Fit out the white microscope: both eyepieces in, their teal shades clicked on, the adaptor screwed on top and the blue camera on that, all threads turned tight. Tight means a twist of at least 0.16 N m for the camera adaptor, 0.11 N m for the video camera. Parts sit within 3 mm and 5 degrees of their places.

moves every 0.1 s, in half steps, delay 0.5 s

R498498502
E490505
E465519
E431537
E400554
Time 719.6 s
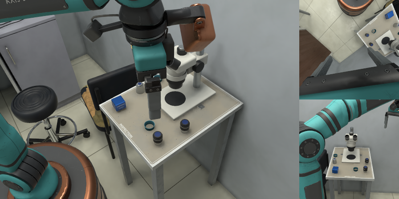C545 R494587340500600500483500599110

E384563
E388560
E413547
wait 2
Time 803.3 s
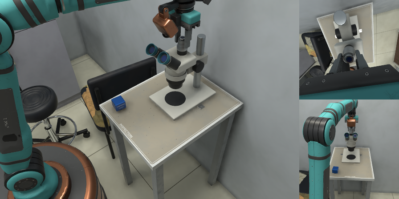C545 R520625444500600500561500421044

R497496499500358500500
R498496498502358500500
R498496498502364500500
R498498498500400498500
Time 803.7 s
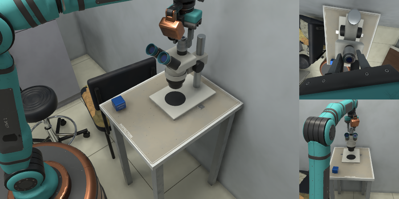C545 R520626444500600500593500463045

hold
hold
R498496499500494500500
hold
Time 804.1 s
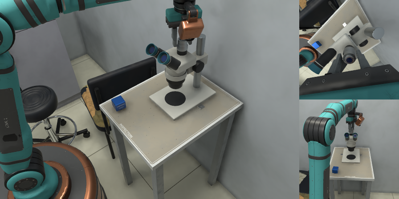C545 R520626444499600500592501539045

hold
hold
R497498498500502500476
hold
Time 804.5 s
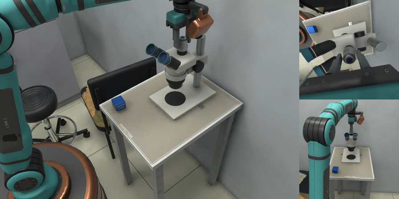C545 R520626444500600500580500560045

hold
hold
hold
hold
hold
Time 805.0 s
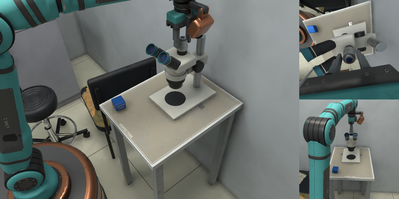C545 R520626444500600500580500560045

hold
R497500498500518500500
R497500498500548500500
R497500498500580500500
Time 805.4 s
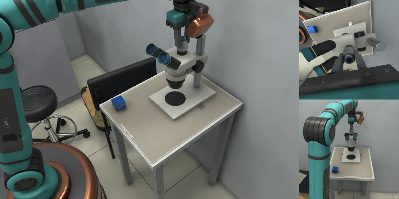C545 R520625444500600500580500560033

R498500496500600500500
R497500496500608500500
R497500497500612500500
R496500497500610500500
R496500498500606500500
R497500496500594500500
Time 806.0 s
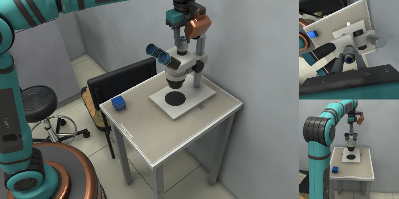C545 R520625444500600500593500538033

R497500497500578500500
R497500497500558500500
R496500497500542500500
R496500498500528500500
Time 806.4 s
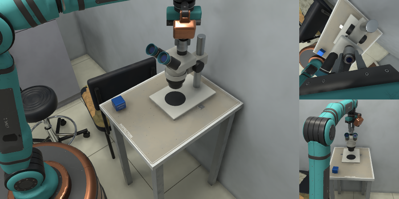C545 R520625444500600500598500479033

hold
hold
hold
hold
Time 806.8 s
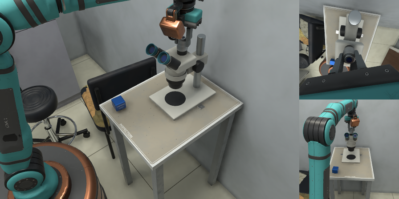C545 R520625444500600500582500442033

R499498498500500500500
hold
hold
hold
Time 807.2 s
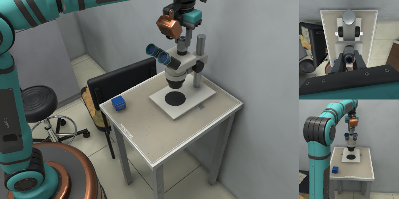C545 R520625444500600500577500436033

R499498498500500500531
R497498497
R496500498500502500500
hold
R496498498
hold
R497496497
R497490497
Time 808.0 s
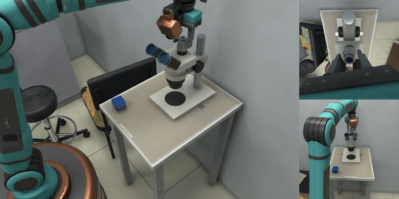C545 R520626444500600500577500436064

R497482497
R496462498502496499500
R490442498500492497500
R468430493502476493500
R441432489502456490500
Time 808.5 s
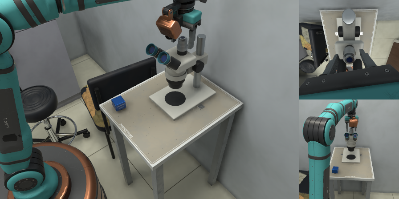C545 R520626444500600500576500435064

R405448483503432488500
R379464479503414486500
R360482475501402486500
R351496475498396486500
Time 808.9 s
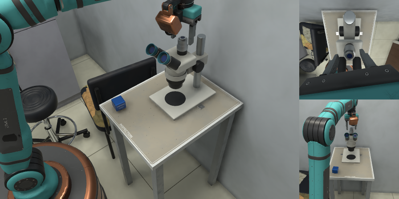C545 R519619444501600500579499438064

R350512473496394485500
R350526475494390485500
R355544475492388486500
R360558474490388488500
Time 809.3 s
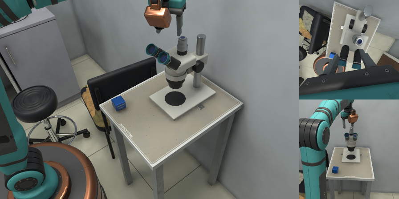C545 R502612441507600503597494475064

R373578476489388490500
R386596479488386493500
R408616482485386496500
R428630485483386499500
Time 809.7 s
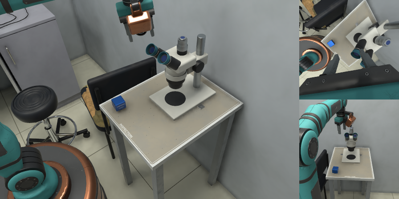C545 R482614438512599506596486526064

R452642489482388502500
R471648494483388506500
R484652496484388509500
R494652497485390510500
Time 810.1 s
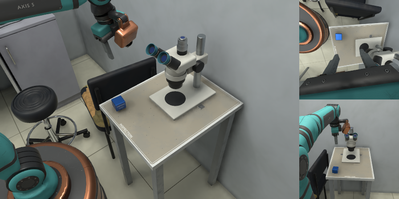C545 R462627434513599508562485577064

R498638496488404510500
R499620496492422509500
R499586497496448505500
R498556499
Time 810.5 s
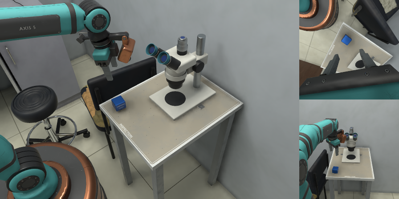C545 R455650433508600505505494600064

R498526499
R498510499500498500500
hold
hold
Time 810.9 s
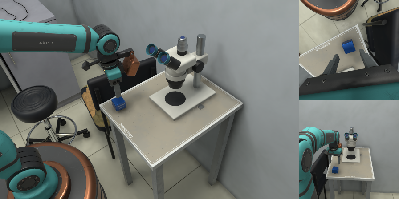C545 R454673433500600500452500588064

hold
R498502499
R498510499
R501524498
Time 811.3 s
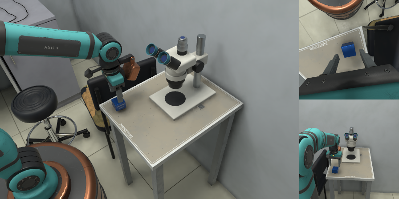C545 R454677433500600500448500586064

R501538498
R501548498
R500550500
R498542499
R500528500
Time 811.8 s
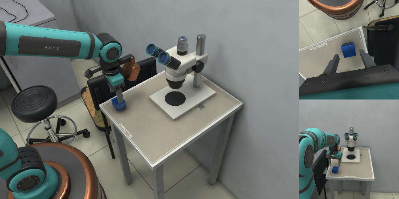C545 R454678433500600500448500586064

hold
hold
R498500499
hold
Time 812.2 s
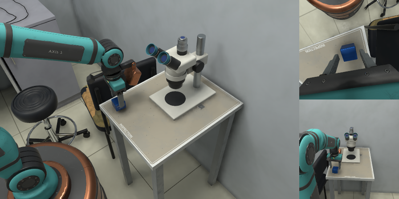C545 R455685432500600500448500586064

hold
hold
R498498499498500499469
hold
